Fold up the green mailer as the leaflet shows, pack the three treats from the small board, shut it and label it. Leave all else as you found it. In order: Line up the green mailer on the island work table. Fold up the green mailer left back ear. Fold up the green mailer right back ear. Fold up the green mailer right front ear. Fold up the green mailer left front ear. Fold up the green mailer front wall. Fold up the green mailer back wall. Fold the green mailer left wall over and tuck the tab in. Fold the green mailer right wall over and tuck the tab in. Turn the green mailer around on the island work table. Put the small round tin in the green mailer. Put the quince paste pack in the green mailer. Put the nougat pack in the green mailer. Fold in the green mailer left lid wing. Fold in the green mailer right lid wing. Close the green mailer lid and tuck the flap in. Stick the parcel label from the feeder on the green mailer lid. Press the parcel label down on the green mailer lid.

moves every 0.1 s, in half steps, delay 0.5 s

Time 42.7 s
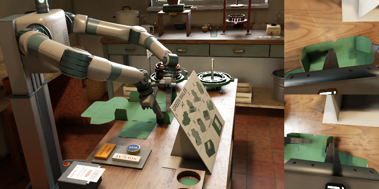C523 R511676595532590530473539412000e435577520 L522685629490593464473463411000e484600723

R502490516503496508500
R505458525
R512440550
R518436565501496496500 L496506499
R515456558498470484500 L499490510
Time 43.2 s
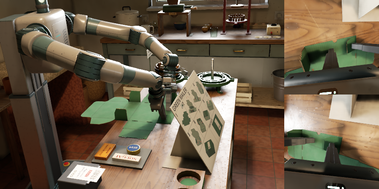C523 R515683605515591539474542413000e444584530 L522685629490593464473463411000e484600722

R512476536494442467500 L501472520500494502500
R506494515491420457500e500512502 L505464527507462511500e507472521
R503498508490412450500 L505462525511428522500e508462517
R501500506490408448500 L505468523517400528500
R501500506490408448500 L507474521520390533500
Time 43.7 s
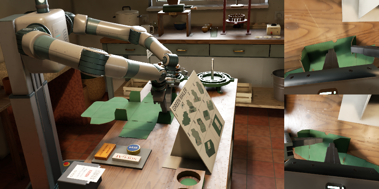C523 R517675613512591541476542413000e448582534 L522685629490593464473463411000e484600722

R501502506490408450500 L508476519520386533500
R505502511490410450540 L508478519520384533500e506470483
R511504526487420456540 L508476519520384533500e507466479
R518506547485434462540 L505476523522388531540e505466476
R524508564482444467540 L508490535526402521540e505470472
